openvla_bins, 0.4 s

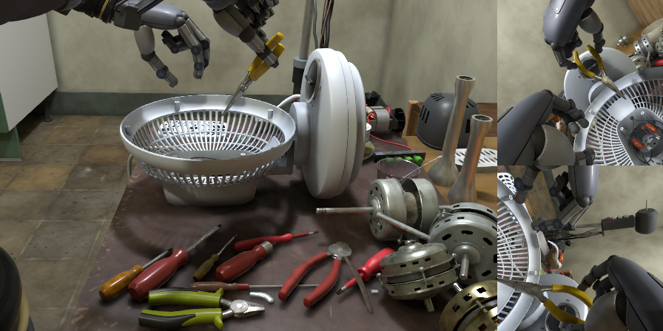R 25 -164 670, 62 60 51, -11 -58 81, 30, tips 16 14 125, 15 74 125, 6 45 62, -10 43 56, -22 41 51. L -101 -145 755, 35 81 47, -93 32 15, 28, tips 15 -26 124, 24 -68 125, 6 -69 125, -10 -40 66, -21 -39 60. Camera 396, 2 -89 -45

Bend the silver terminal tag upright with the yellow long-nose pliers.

128 128 127 128 128 128 40 127 127 128 128 128 128 128 128 128 128 128 128 128 128 128 120 116 131 128 128 128 119 128 134 128 128 122 128 128 122 128 128 128 128 128 128 128
